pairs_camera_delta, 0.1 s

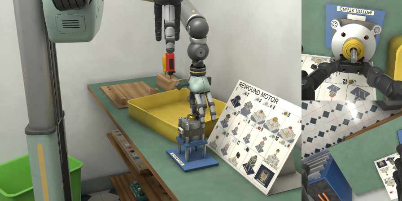R 43 -145 970, 3 94 33, 0 -33 95, 126, tips 0 -75 145, 23 74 147, 0 74 147, -23 74 147. L 175 45 1515, 3 95 30, -38 -27 88, 23, tips 0 21 142, 23 -78 145, 0 -20 145, -23 -78 145. Base. Camera 1528, -3 -95 -32

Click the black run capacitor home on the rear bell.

R: position x=+0 y=+0 z=+0 rotation rx=-0.1 ry=+0.0 rz=+0.0 | L: position x=-1 y=+0 z=+0 rotation rx=+0.2 ry=-0.1 rz=+0.2 grip=-15 thumb thumb_x=+0 thumb_y=-6 thumb_z=-2 index index_x=+0 index_y=+0 index_z=+0 middle middle_x=+0 middle_y=+10 middle_z=-3 ring ring_x=+0 ring_y=-2 ring_z=-1 | base forward=+0 left=+0 turn_left=+0.0
